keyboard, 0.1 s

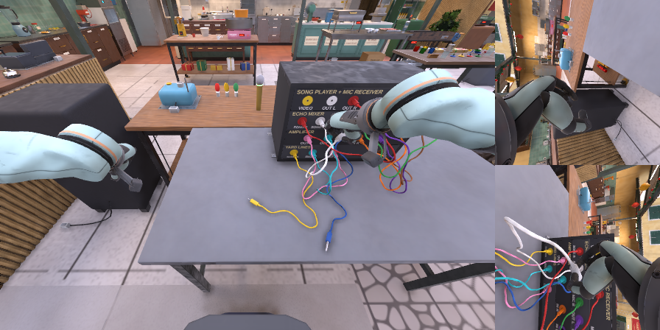R 241 258 354, 39 85 36, -62 -5 78, 3, tips 13 27 91, 16 49 93, 6 38 53. L -331 322 301, -53 85 6, -4 5 -100, 14, tips 15 -21 91, 14 -58 92, 5 -36 62. Base. Head 0 35. Camera 519, 0 71 70, 100 0 0

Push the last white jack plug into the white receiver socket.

R> d3 r2 w7 q4 x3
